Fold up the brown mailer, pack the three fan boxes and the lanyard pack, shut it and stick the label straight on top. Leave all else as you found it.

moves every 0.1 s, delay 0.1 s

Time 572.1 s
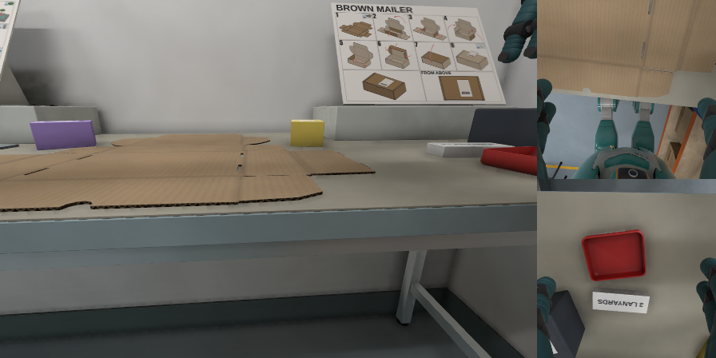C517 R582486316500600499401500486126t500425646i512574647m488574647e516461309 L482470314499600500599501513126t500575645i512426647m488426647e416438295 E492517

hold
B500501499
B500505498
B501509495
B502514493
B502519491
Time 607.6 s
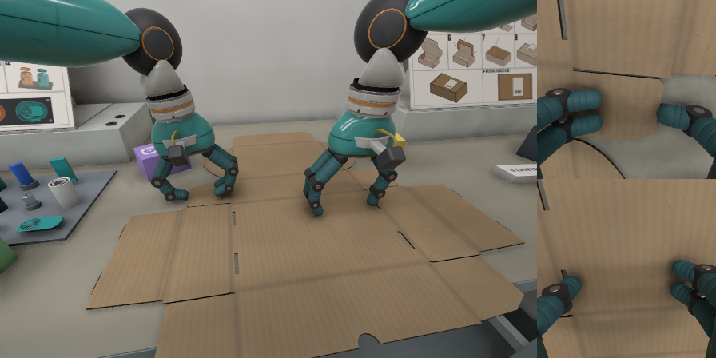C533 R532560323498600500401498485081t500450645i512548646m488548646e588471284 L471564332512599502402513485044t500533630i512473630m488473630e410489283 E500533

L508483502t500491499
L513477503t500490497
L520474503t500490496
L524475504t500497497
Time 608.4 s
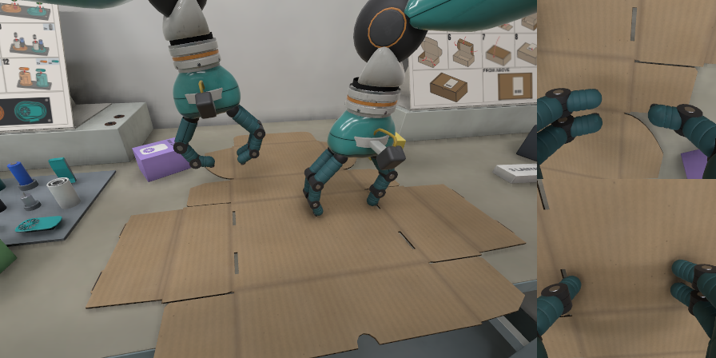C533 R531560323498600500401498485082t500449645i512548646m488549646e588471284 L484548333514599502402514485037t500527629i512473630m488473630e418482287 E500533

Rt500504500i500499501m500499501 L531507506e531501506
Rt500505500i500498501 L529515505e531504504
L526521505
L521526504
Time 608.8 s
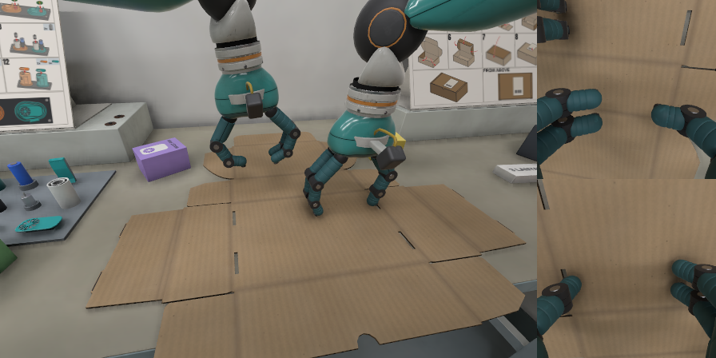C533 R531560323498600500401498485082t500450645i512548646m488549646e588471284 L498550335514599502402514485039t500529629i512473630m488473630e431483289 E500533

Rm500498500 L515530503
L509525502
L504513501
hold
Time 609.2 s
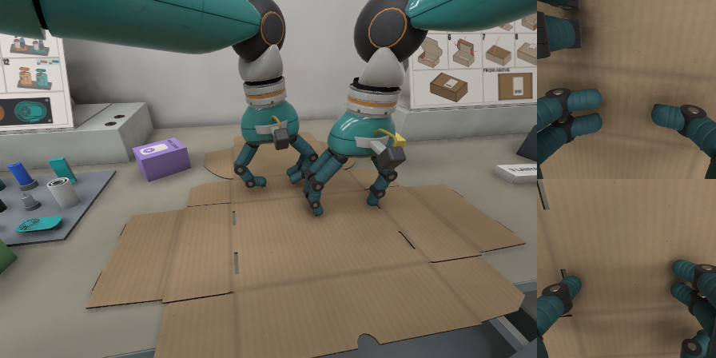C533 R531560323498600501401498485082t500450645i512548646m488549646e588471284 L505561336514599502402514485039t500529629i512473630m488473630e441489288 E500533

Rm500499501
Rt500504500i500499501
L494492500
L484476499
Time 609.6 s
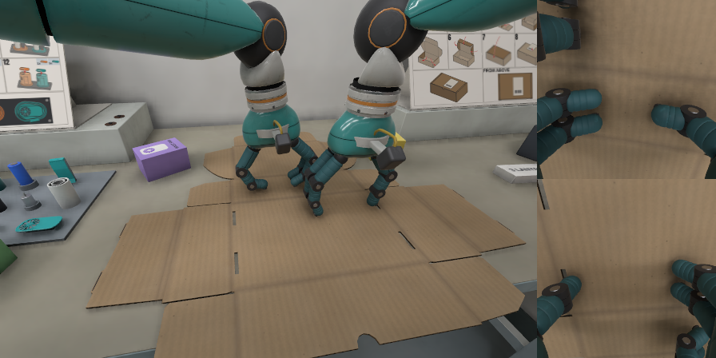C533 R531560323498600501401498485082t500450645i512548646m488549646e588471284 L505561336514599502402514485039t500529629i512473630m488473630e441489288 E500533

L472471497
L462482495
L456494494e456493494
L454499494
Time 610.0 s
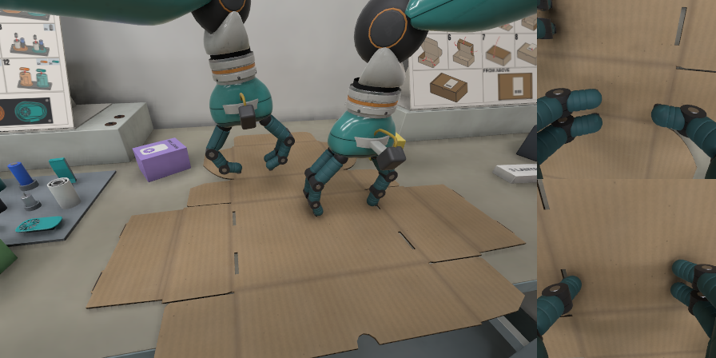C533 R532560323498600501401498485082t500450645i512548646m488549646e588471284 L492552334514599503402514485039t500529629i512473630m488473630e428485288 E500533

L453502494
L454506493
L463515495
L478530498
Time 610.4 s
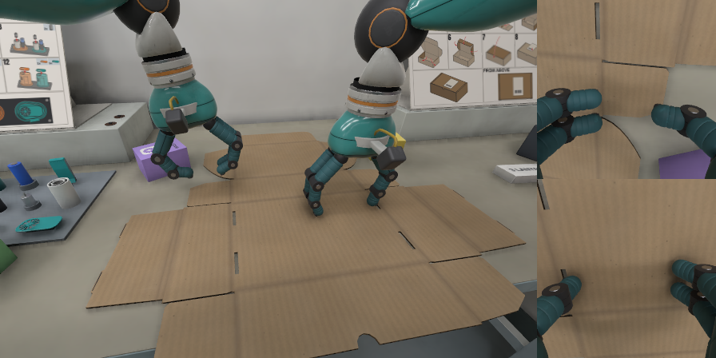C533 R532560323498600501401498485082t500450645i512548646m488549646e588471284 L474553332514599503402514485039t500529629i512473630m488473630e409484283 E500533

L491534499
L498524500
L500512501
L500506501
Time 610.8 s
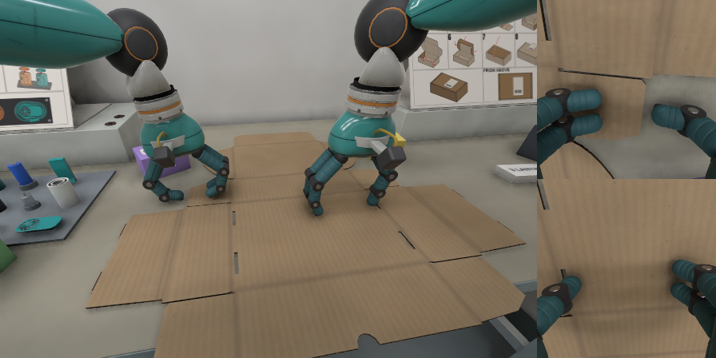C533 R531560323498600501401498485082t500450645i512548646m488549646e588471284 L468564331514599502402514485039t500529629i512473630m488473630e407489281 E500533

hold
Lt500501502
hold
L503503501
L508503503500501499500t500502503
L512503503
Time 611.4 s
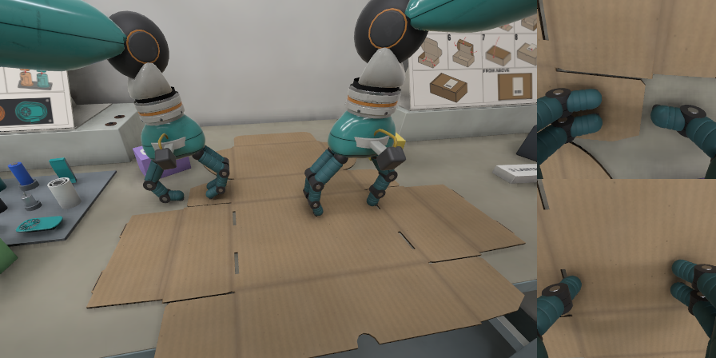C533 R532560323498600501401498485082t500450645i512548646m488549646e588471284 L468564331513599502402514485039t500529628i512473630m488473630e407490281 E500533

L513504503
L510504502
hold
Lt500496502
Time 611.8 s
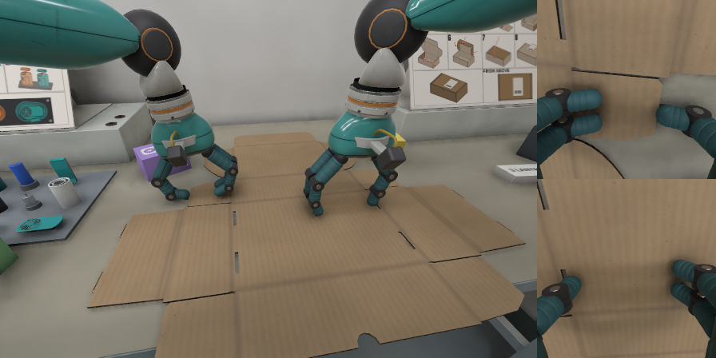C533 R532560323498600501401498485082t500449645i512548646m488549646e588471284 L472564332513599502402513485043t500533630i512473630m488473630e411490282 E500533

Lt500495502
Lt500494501
L504503501501501496500t500493501e496500498
L503498501501501490500t500492501e486500494
L503493501502500486500t500491500
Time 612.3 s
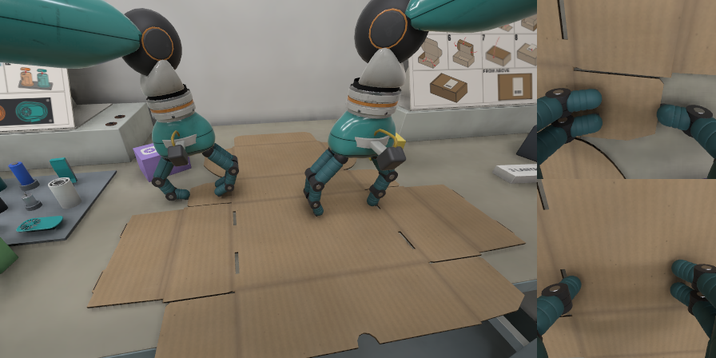C533 R532560323498600501401498485082t500449645i512548646m488549646e588471284 L472564332514599503402514486044t500533630i512473630m488473630e410489282 E500533

L504490501503500485500
L507485501502501487500t500491498
L511479502501501491500t500490497
L518476503500500497500t500489496
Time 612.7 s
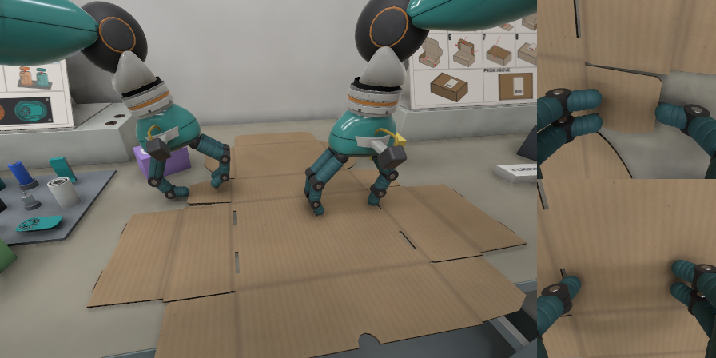C533 R532560323498600501401498485082t500449645i512548646m488549646e589471284 L472559332531595505406531486043t500533632i512473630m488473630e402490278 E500533

Rt500504500 L524476503499500505500t500492496
L525481504498500512500t500503499
L528486505498500513500t500506500
Rt500504500 L530492505498500511500t500505501
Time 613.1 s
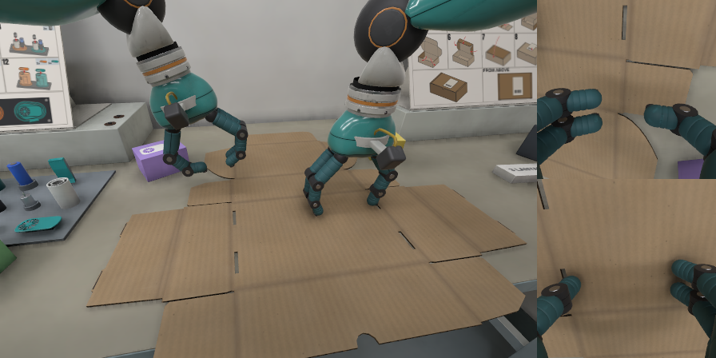C533 R531560323498600501401498485082t500449645i512548646m488549647e588471284 L480549333526597504404526486034t500524628i512473630m488473630e409484283 E500533

L531497505498500507500
L531504505499500504500
L529510505t500501500
L526516505
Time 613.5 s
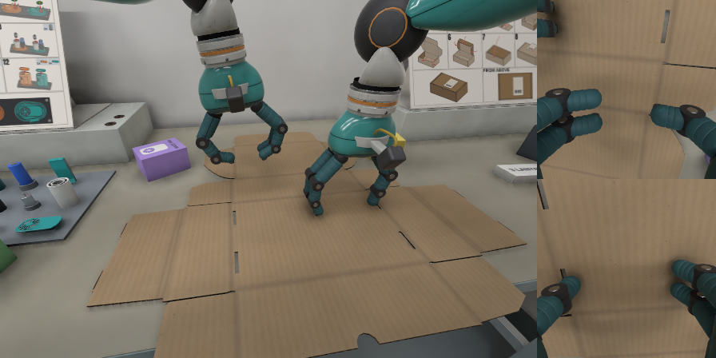C533 R532560323498600501401498485082t500449645i512548646m488549647e588471284 L493548335514599502402514486039t500528629i512473630m488473630e426482288 E500533

L523520505
L519525503
L514529502e520511498
L508524502
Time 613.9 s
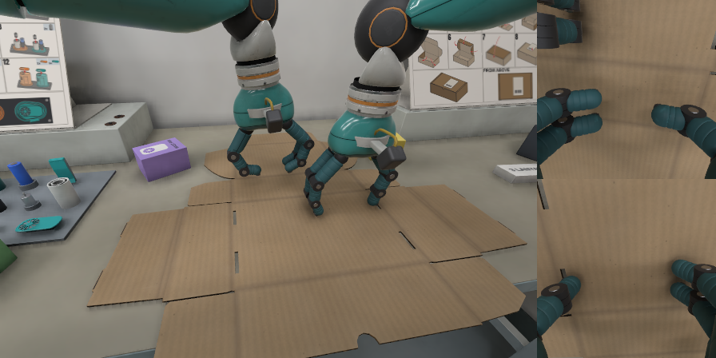C533 R532560323498600501401498485082t500449645i512548646m488549647e588471284 L503556336514599502402514486039t500529629i512473630m488473630e438486289 E500533

L503511502
hold
hold
L490485499
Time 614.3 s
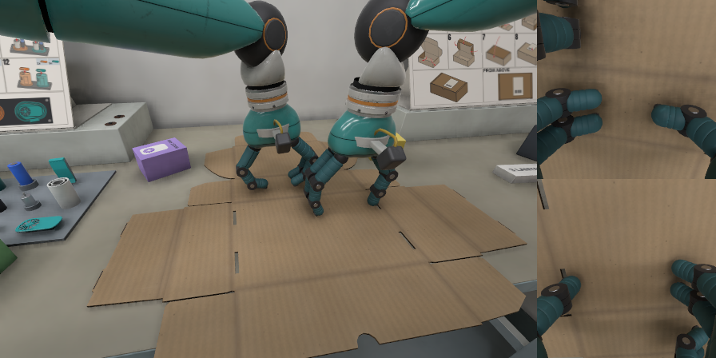C533 R532560323498600501401498485082t500449645i512548646m488549647e588471284 L505562336514599502402514486039t500529629i512473630m488473630e442489288 E500533

L478471497
L465474496
Rt500505500m500499500 L458488494
L454497494
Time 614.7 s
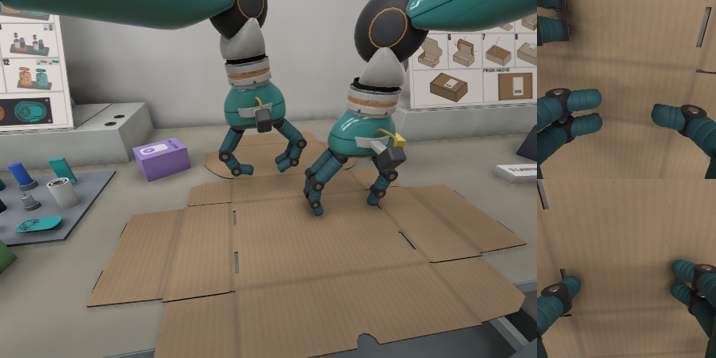C533 R532560323498600501401498485082t500449645i512548646m488549647e588471284 L499554336514599503402514486039t500529629i512473630m488473630e430484289 E500533

L454500494
Rt500504500 L454504494e461496488
Rm500500501 L457509494
Ri500500501 L470523496
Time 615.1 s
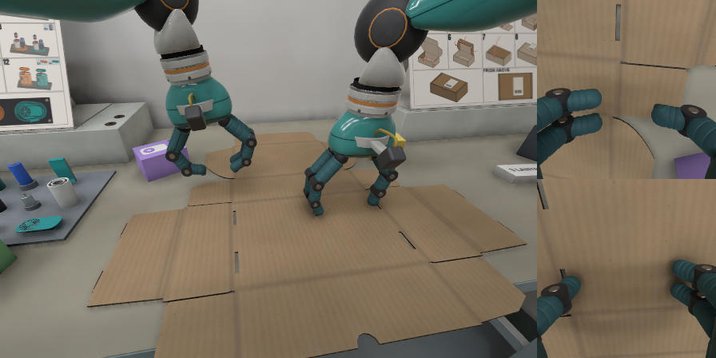C533 R532560323498600501401498485082t500449645i512548646m488549646e588471284 L479552333514599503402514486039t500529629i512473630m488473630e412483284 E500533

Rt500503501 L485535499
Rm500501500 L495531500
L499517501
L500507501
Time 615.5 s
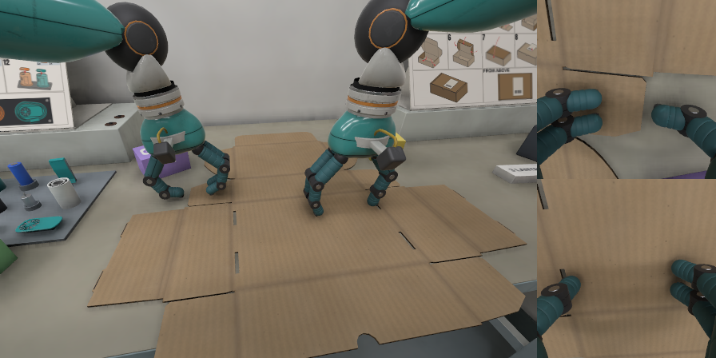C533 R532560323498600501401498485082t500449645i512548646m488548646e588471284 L468563331514599502402514486039t500529629i512473630m488473630e407488281 E500533

Rt500505500i500499501m500499501
hold
Lt500501502
L501504501
L505503502t500501503
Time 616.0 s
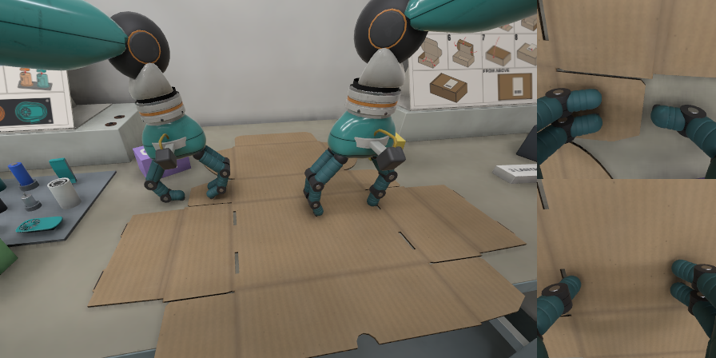C533 R532560323498600501401498485082t500449646i512548646m488549646e588471284 L468564331514599502402514486039t500528628i512473630m488473630e407489281 E500533

L510503503
L512503503500501499500t500501503
L512504502
L509504501
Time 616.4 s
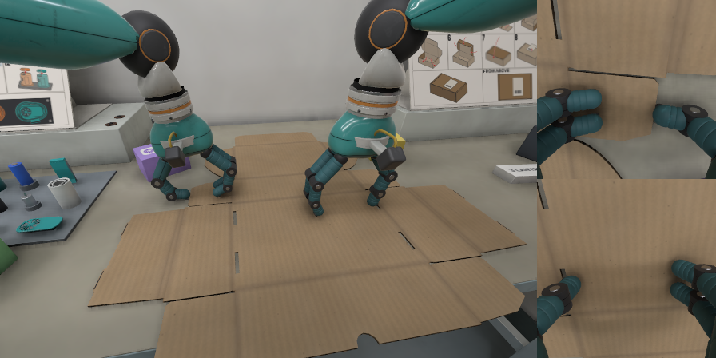C533 R532560323498600501401498485082t500449646i512548646m488549646e588471284 L471564332513599502402513486041t500531629i512473630m488473630e410489282 E500533

hold
Lt500496501
Lt500495501
Rt500504500 Lt500494501
L505504501t500493501
L505502501t500492501
L505501501
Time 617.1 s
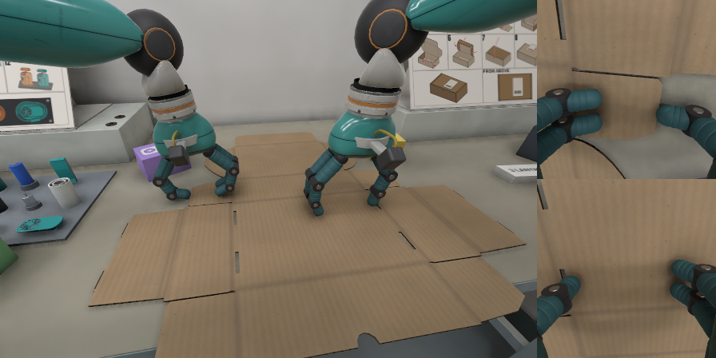C533 R532560323498600501401498485082t500449645i512548646m488548646e588471284 L472564332513599502402513486043t500533630i512473630m488473630e411489283 E500533

Rm500501500 L505500501t500492500
L505500501t500491499
Rt500504500i500500501 Lt500491498
hold
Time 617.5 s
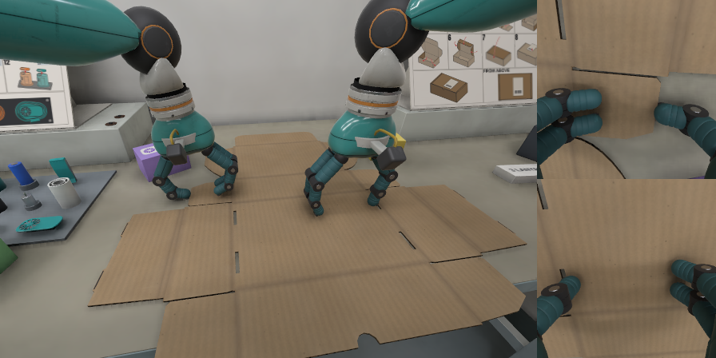C533 R532560323498600501401498485082t500449645i512548646m488548646e589471284 L471563332513599502402513486042t500532632i512473630m488473630e410489282 E500533

Rt500503500 Lt500491497
Ri500501500
L506499501t500490496
L506498501
Ri500501501 L505497500t500491496
